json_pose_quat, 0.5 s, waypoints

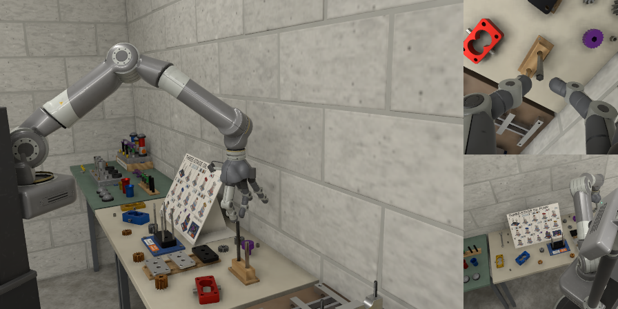R 368 -544 200, 0 0 -100, 100 -8 0, 23, tips 0 -24 176, 30 123 158, 0 22 178, -30 123 158. Base. Camera -707 -1123 645, 86 47 -21, 48 -88 -3
{"arm": {"position": [0.368, -0.544, 0.200], "rotation": [0.000, -0.734, -0.679, -0.001], "gripper": 0.023, "thumb": [0.000, -0.024, 0.176], "index": [0.030, 0.123, 0.158], "middle": [0.000, 0.022, 0.178], "ring": [-0.030, 0.123, 0.158]}, "base": [0.000, 0.000, 0.000]}

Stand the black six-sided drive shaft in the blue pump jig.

{"arm": {"position": [0.367, -0.543, 0.103], "rotation": [0.000, -0.731, -0.683, -0.001], "index": [0.030, 0.125, 0.157], "middle": [0.000, 0.021, 0.178], "ring": [-0.030, 0.125, 0.157]}}
